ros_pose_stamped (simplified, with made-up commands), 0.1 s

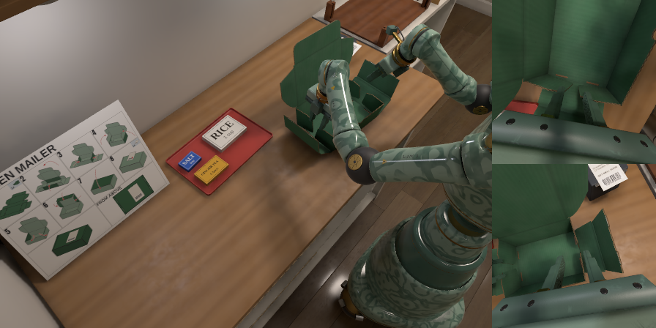R 479 -97 161, 47 -5 -88, -11 -99 0, 36. L 520 134 84, 9 0 -100, -99 8 -9, 35. Base. Camera 99 878 989, 42 -41 -81, -71 -71 0
right_pose: {position: {x: 0.4791, y: -0.0969, z: 0.1615}, orientation: {x: 0.969, y: -0.052, z: 0.243, w: 0.011}}
right_gripper: {position: 0.0356}
left_pose: {position: {x: 0.5200, y: 0.1345, z: 0.0836}, orientation: {x: -0.679, y: 0.732, z: -0.028, w: 0.033}}
left_gripper: {position: 0.0351}
base: {forward: 0.0000, left: 0.0000, turn_left: 0.000}

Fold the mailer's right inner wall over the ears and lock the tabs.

right_pose: {position: {x: 0.4821, y: -0.1067, z: 0.1598}, orientation: {x: 0.968, y: -0.064, z: 0.243, w: 0.006}}
left_pose: {position: {x: 0.5204, y: 0.1352, z: 0.0730}, orientation: {x: -0.680, y: 0.732, z: -0.018, w: 0.021}}
left_gripper: {position: 0.0373}
base: {forward: -0.0001, left: 0.0000, turn_left: 0.000}
